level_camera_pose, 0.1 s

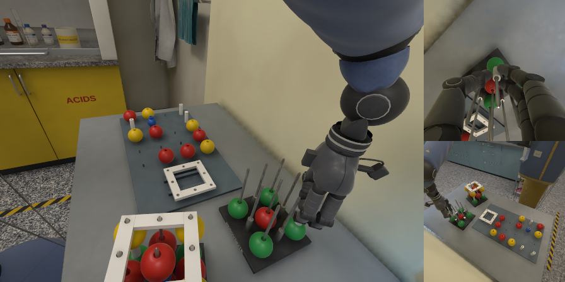R 239 361 264, 0 100 0, -29 0 -96, 7, tips 0 -16 176, 15 14 178, -15 13 177. Base. Camera 471, 5 59 81, 100 -9 0
R560590316500600500471500404007t500500500i500500500m500500500 B500500500

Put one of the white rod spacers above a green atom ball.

R560585316500600500471500404025t500492501i500508500m500510501
